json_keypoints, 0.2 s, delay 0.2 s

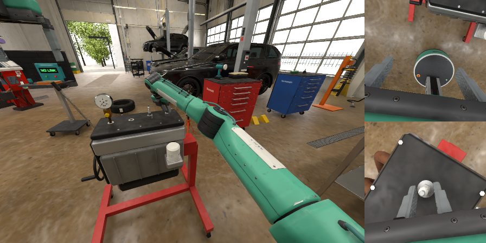R 848 -162 38, 29 -32 -90, -74 -67 0, 29. L 615 237 336, 0 0 -100, 0 -100 0, 110. Camera 143 -28 337, 84 -28 -47, -32 -95 0
{"right": {"points": [813.1, -122.8, 146.3, 865.7, -145.2, 38.0, 829.4, -177.9, 38.1]}, "left": {"points": [614.9, 236.8, 455.9, 614.7, 171.7, 335.9, 614.6, 301.7, 335.9]}}

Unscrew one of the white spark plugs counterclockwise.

{"right": {"points": [816.2, -119.9, 145.6, 855.8, -154.9, 37.4, 840.1, -167.4, 37.6]}, "left": {"points": [614.6, 236.7, 456.1, 614.3, 171.9, 336.0, 614.3, 301.9, 336.1]}}
